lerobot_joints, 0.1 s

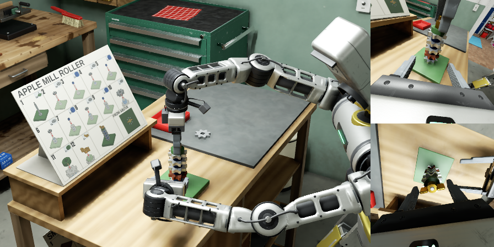R joints 109 8 -106 46 -68 94 -145, 576 -91 173, 0 0 -100, -2 100 0, 70. L joints 69 8 -39 32 110 -86 95, 591 5 104, -12 -94 -31, -99 13 0, 80. Torso joints 367. Base. Camera 488 1280 1008, 4 -87 -49, -100 -4 -1
{"right_j1.pos": 109.0, "right_j2.pos": 8.1, "right_j3.pos": -105.7, "right_j4.pos": 45.7, "right_j5.pos": -67.7, "right_j6.pos": 94.1, "right_j7.pos": -145.2, "right_grip.pos": 64, "left_j1.pos": 68.6, "left_j2.pos": 7.8, "left_j3.pos": -38.7, "left_j4.pos": 32.0, "left_j5.pos": 110.2, "left_j6.pos": -86.5, "left_j7.pos": 94.6, "left_grip.pos": 73, "t1.pos": 367.3, "forward.pos": 0.0, "left.pos": 0.0, "turn_left.pos": 0.0}

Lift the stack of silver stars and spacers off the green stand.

{"right_j1.pos": 110.0, "right_j2.pos": 9.6, "right_j3.pos": -105.4, "right_j4.pos": 48.8, "right_j5.pos": -67.5, "right_j6.pos": 94.1, "right_j7.pos": -143.7, "right_grip.pos": 64, "left_j1.pos": 68.0, "left_j2.pos": 7.0, "left_j3.pos": -38.9, "left_j4.pos": 32.8, "left_j5.pos": 109.8, "left_j6.pos": -85.3, "left_j7.pos": 95.1, "left_grip.pos": 73, "t1.pos": 367.4, "forward.pos": -0.2, "left.pos": 0.0, "turn_left.pos": 0.0}
